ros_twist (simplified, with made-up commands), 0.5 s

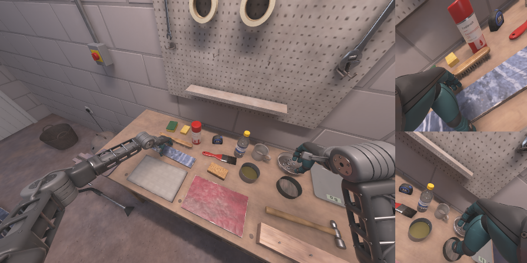R 595 -198 318, 0 0 -100, 100 0 0, 36, tips 15 21 124, 21 72 125, 4 72 125, -13 72 122. L 617 431 25, 0 0 -100, -100 8 0, 89, tips 15 5 124, 21 -99 126, 4 -99 125, -12 -99 122. Base. Head 24 47. Camera 233 33 745, 62 28 -73, 41 -91 0

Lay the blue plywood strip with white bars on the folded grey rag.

right_twist: {linear: {x: 0.000, y: 0.000, z: 0.000}, angular: {x: 0.00, y: 0.00, z: 0.00}}
right_gripper: {position: 0.036}
right_thumb: {thumb_x: 0.000, thumb_y: 0.000, thumb_z: 0.000}
right_index: {index_x: 0.000, index_y: 0.000, index_z: 0.000}
right_middle: {middle_x: 0.000, middle_y: 0.000, middle_z: 0.000}
right_ring: {ring_x: 0.000, ring_y: 0.000, ring_z: 0.000}
left_twist: {linear: {x: 0.001, y: 0.000, z: -0.026}, angular: {x: 0.00, y: 0.00, z: 0.00}}
left_gripper: {position: 0.089}
left_thumb: {thumb_x: 0.000, thumb_y: 0.000, thumb_z: 0.000}
left_index: {index_x: 0.000, index_y: 0.000, index_z: 0.000}
left_middle: {middle_x: 0.000, middle_y: 0.000, middle_z: 0.000}
left_ring: {ring_x: 0.000, ring_y: 0.000, ring_z: 0.000}
cmd_vel: {linear: {x: 0.000, y: 0.000}, angular: {z: 0.000}}
head: {pan: 0.00, tilt: 0.00}
